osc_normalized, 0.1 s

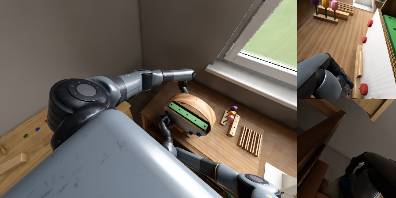R 398 99 92, 100 4 -1, -4 99 16, 9, tips 17 28 108, 25 62 109, 6 44 69, -13 40 61. L 532 101 85, -73 4 -69, -36 83 43, 0, tips 24 -44 81, 24 -47 124, 6 -44 75, -13 -40 67. Base. Head 40 58. Camera 104 44 736, 41 34 -84, 64 -77 0

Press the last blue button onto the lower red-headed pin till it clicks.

[-0.006, 0.001, 0.000, 0.000, 0.000, 0.000, 1.00, 0.000, 0.000, 0.000, 0.000, 0.000, 0.000, 0.000, 0.000, -0.006, 0.000, 0.000, 0.000, 0.000, 0.000, 0.000, 0.000, 0.000, 0.000, 1.00, 0.000, 0.000, 0.000, 0.000, 0.000, 0.000, 0.000, 0.000, 0.000, 0.000, 0.000, 0.000, 0.000, 0.000, 0.000, 0.000, 0.000]
